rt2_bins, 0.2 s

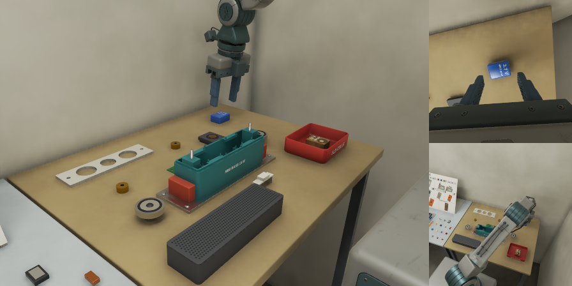R 687 -142 863, 14 0 -99, -3 -100 0, 59. Camera 70 514 1138, 64 -65 -41, -70 -71 2

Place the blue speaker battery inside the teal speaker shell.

0 129 128 133 129 137 60 124
